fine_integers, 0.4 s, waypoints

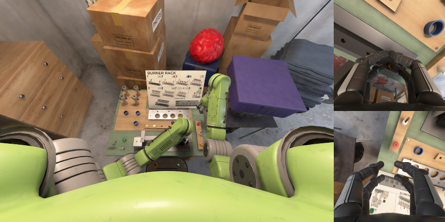R 455 -248 154, 0 0 -100, -35 94 0, 22, tips 19 -19 146, 18 19 147, -18 19 147, -18 -19 146. L 278 -79 51, 0 0 -100, 49 -87 0, 0, tips 18 5 145, 18 -7 145, -18 -13 145, -18 12 145. Base. Head 0 62. Camera 97 -2 806, 47 0 -88, 0 -100 0
45485,-24754,15413,5508,-30892,-22,2159,1872,-1880,14617,1842,1879,14674,-1842,1926,14670,-1842,-1925,14631,27819,-7923,5091,-30350,-8028,10,0,1842,511,14494,1842,-748,14507,-1842,-1277,14507,-1842,1213,14475,0,0,0,-17,10826

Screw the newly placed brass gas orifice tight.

45487,-24733,15412,5509,-30891,-14,2182,1873,-1801,14593,1842,1912,14684,-1842,1979,14638,-1842,-1909,14632,27713,-7886,5341,-30149,-8681,24,0,1842,609,14494,1842,-861,14523,-1842,-1382,14509,-1842,1321,14480,-3,-5,-1,-24,10825
